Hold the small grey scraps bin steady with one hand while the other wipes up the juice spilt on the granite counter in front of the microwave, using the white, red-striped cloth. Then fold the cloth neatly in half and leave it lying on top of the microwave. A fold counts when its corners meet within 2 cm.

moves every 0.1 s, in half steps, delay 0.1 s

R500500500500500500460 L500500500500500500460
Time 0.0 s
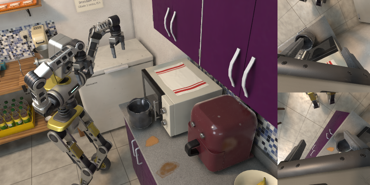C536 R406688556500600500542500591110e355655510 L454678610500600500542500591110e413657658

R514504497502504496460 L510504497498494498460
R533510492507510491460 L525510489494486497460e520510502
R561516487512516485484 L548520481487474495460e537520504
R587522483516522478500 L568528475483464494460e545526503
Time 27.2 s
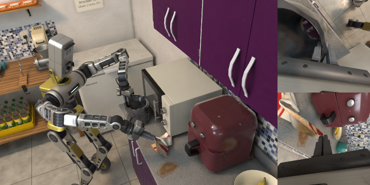C536 R501738474584554494554416496002e383700484 L459760579504600497418505557015e453703653

hold
hold
hold
hold
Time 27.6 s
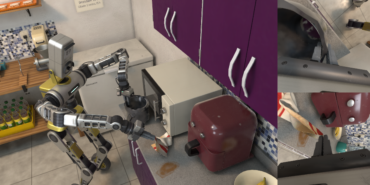C536 R501738474584554495554416496002e383700484 L459760579504600497418506557015e453703653

Re500508496
Re499520490
Re501526488
Re497532486
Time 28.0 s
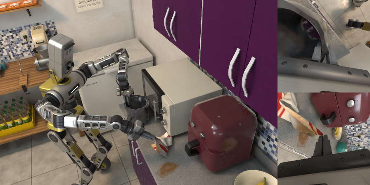C536 R501738474584554495554416496002e383702484 L459760579504600497418506557015e453703653

Re499534488
Re497532490
Re501534492
Re501534494
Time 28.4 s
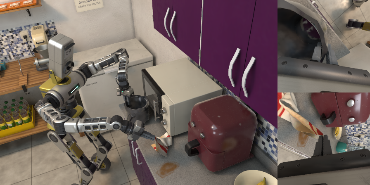C536 R501738474584554495554416496002e382709481 L459760579504600497418505557015e453703653

Re502534496
Re502534498
Re504534500
Re504536502
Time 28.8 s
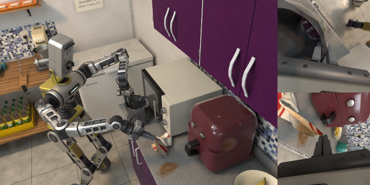C536 R501738474584554495554416496002e383716480 L459760579504600497418506557015e453703653

R504510500e508532503
R508532495500498502500e511528509
R514554497500496502500
R520574502500492504500
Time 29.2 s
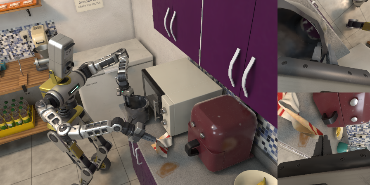C536 R502742473583555495555417497002e384723481 L459760579504600497418506557015e453703653

R524582520499488506500
R527578545499484508500
R525570568499482510500
R520564574499480510500
